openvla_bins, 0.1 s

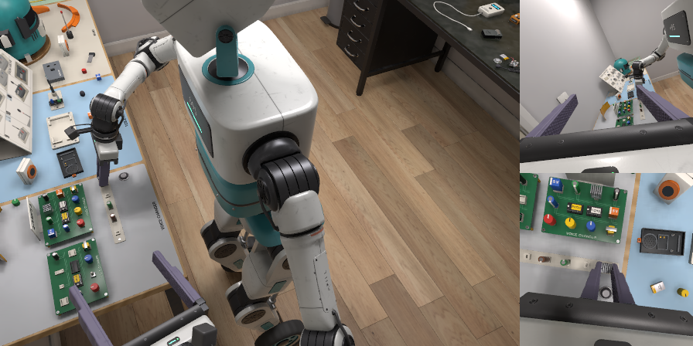R -457 15 1256, -28 69 67, -41 -72 56, 21. L -222 165 685, -65 -56 52, 73 -26 63, 128. Base. Camera 1814, 2 -62 -78

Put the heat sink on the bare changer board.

127 128 113 128 128 128 0 128 128 128 128 128 128 255 128 128 128
